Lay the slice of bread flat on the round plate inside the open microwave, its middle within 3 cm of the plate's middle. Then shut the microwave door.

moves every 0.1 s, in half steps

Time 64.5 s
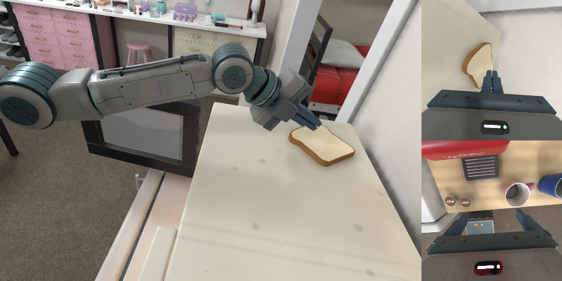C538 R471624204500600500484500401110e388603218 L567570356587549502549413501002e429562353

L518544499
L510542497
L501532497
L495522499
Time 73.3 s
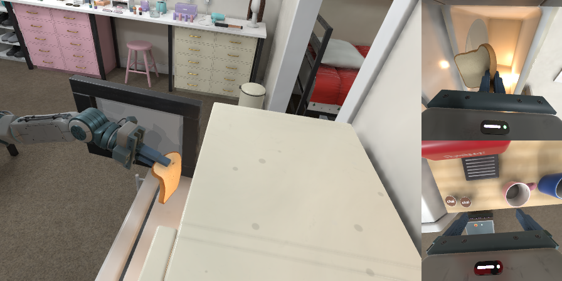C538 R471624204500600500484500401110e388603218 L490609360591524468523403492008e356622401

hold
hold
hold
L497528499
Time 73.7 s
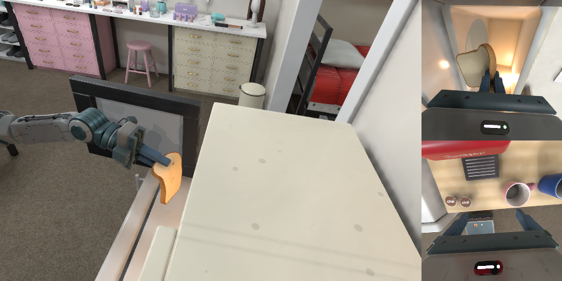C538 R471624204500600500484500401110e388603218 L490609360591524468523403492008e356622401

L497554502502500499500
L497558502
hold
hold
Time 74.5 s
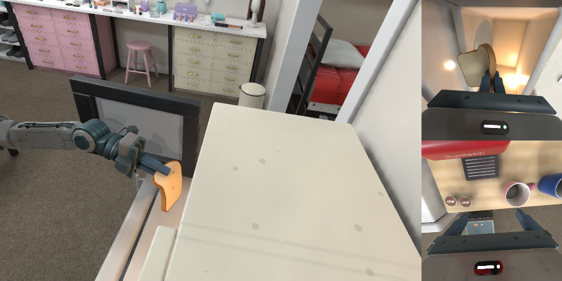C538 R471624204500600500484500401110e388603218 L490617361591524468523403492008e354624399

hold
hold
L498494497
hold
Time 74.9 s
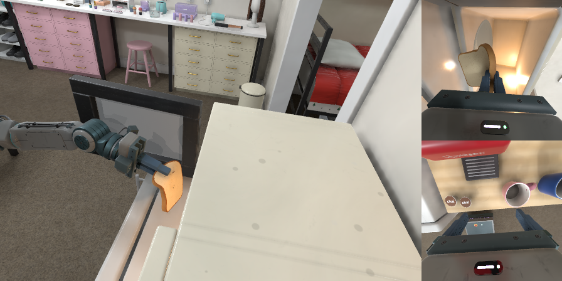C538 R471624204500600500484500401110e388603218 L490617361591524468523403492008e354624399

hold
hold
hold
hold
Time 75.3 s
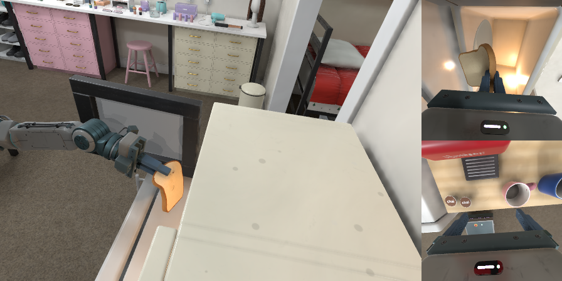C538 R471624204500600500484500401110e388603218 L490617360591524468523403492008e354624399

hold
hold
hold
hold
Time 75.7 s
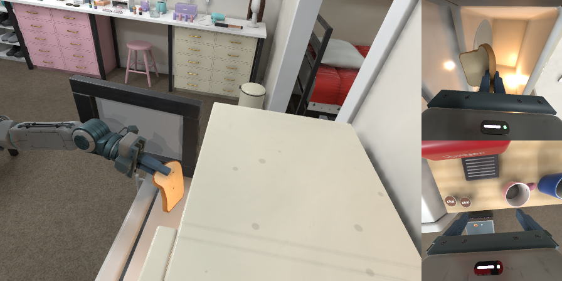C538 R471624204500600500484500401110e388603218 L490617360591524468523403492008e354624399

L502496499499500498500
L524490490498500492500
L551480480495500489500
L586474469494500483500
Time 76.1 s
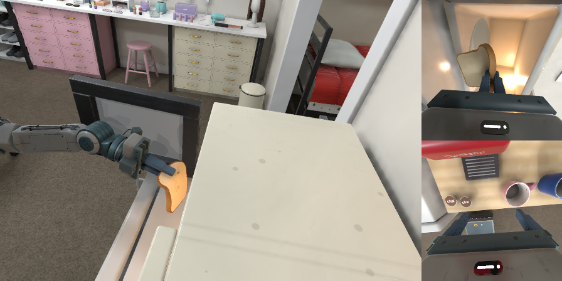C538 R471624204500600500483500401110e388603218 L495616359592520467519402493008e356625396

L609470459494500483500
L623476456495500484500
L626482454
L626490454
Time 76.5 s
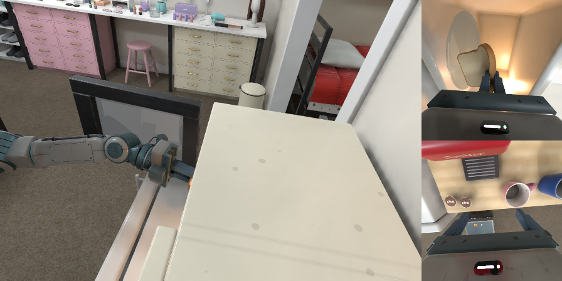C538 R471624204500600500484500401110e388603218 L515613352593512467512401496008e372625382

L626492454
L627494451
L625496452
L619498453
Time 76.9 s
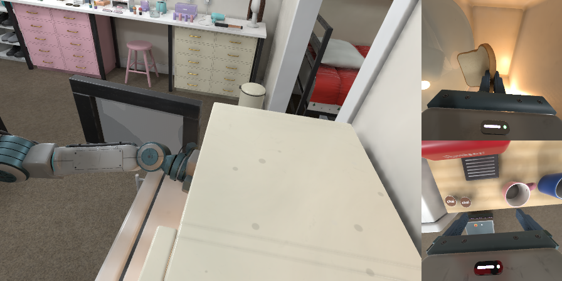C538 R471624204500600500484500401110e388603218 L535613345593512466511401496008e391618368

L611498458
L600498465502498503500
L588502468
L570506476502500508500
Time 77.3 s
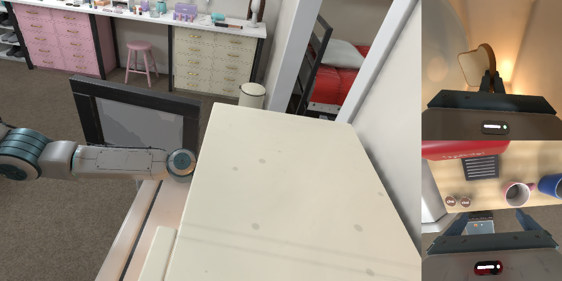C538 R471624204500600500484500401110e388603218 L552613339593513467512401496008e408604358

L550512481503500510500
L516518495505500511500
L486524504503500510500
L458530512505500511500
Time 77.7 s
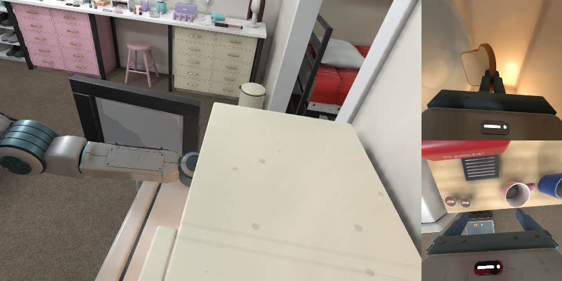C538 R471624204500600500484500401110e388603218 L555617338592519467518402494008e414596355

L443534518506500513500
L437538520505500516500
L440542520507500519500
L445548517507500524500
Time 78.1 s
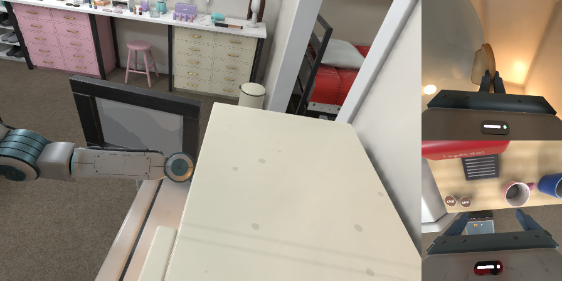C538 R471624204500600500483500401110e388603218 L546624341590528468526404490008e406605359

L451550516508498525500
L459552513509498527500
L465550512510498524500
L475540508508500521500
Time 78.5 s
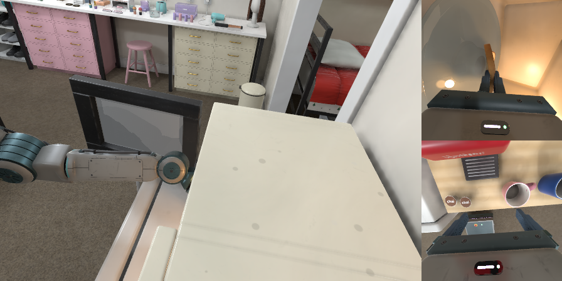C538 R471624204500600500484500401110e388603218 L540632343586542470540409486008e402610361

L480530505506500517516
L488514503
hold
hold
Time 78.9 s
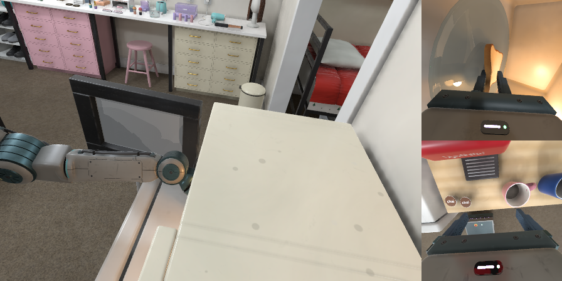C538 R471624204500600500484500401110e388603218 L539636344583548471545412484024e402610361

L494498501
L482496504
L464496510
L448494515
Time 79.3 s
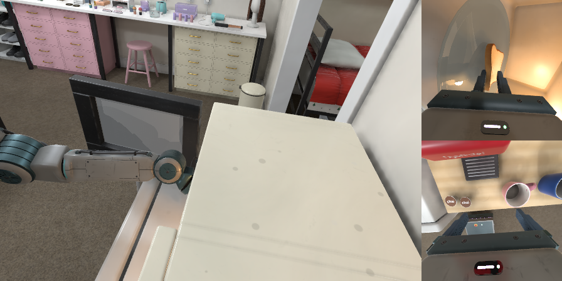C538 R471624204500600500484500401110e388603218 L536636345583548471545412484024e400612362

L435494521
L427484523
L422476526
L424466525
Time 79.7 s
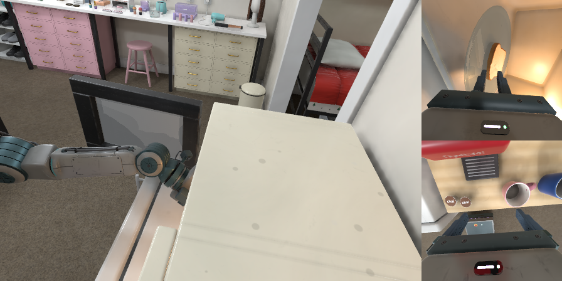C538 R471624204500600500484500401110e388603218 L525634349583548471545412484024e390619368

L430464524
L450472514
hold
hold
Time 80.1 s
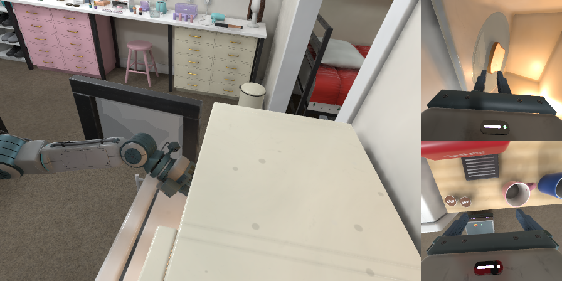C538 R471624204500600500483500401110e388603218 L517630351583548471545412484024e383622374

L497496499
hold
hold
hold
hold
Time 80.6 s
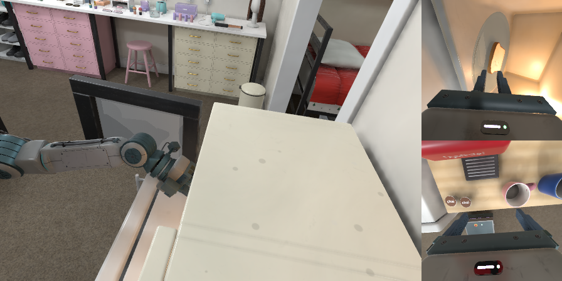C538 R471624204500600500484500401110e388603218 L517630351583548471545412484024e383622374

L498496501
hold
hold
L497496499
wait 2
L468484505501500502500
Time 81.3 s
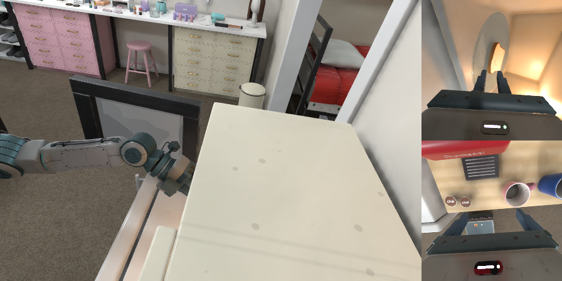C538 R471624204500600500484500401110e388603218 L517630351583548471545412484024e383622374

L437470512
L406454519502500503500
L391442524502500503483
L390426527502496508500
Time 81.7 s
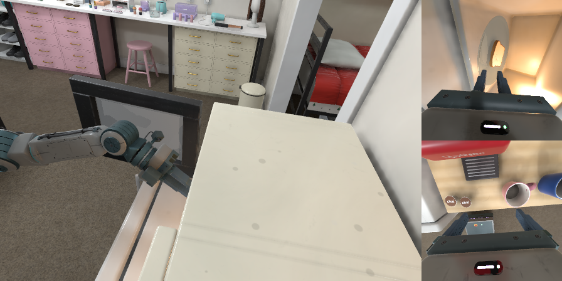C538 R471624204500600500484500401110e388603218 L503623355582550472547413483024e375624382

L398414529502492511500
L413400530502488515500
L424390530503484517500
L434382531504482518500
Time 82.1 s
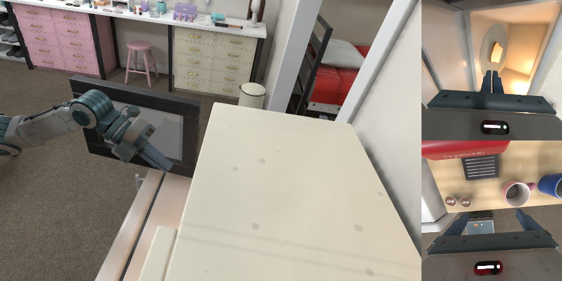C538 R471624204500600500483500401110e388603218 L490608360580556478555417486003e370621394

L439378530504480518500
L440376532505480520500
L439376535505480520500
L442380547505480523500
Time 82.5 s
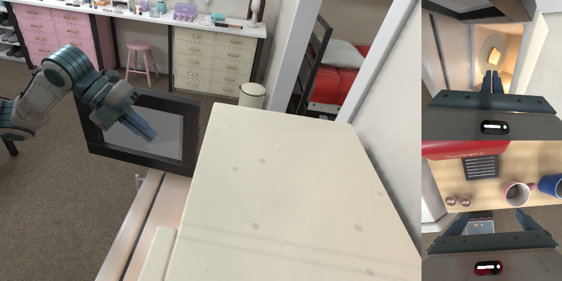C538 R471624204500600500484500401110e388603218 L480589365575565488564424490003e376613401

L446388561503480524500
L453404585504482526500
L460424604503484528500
L472448623503488528500
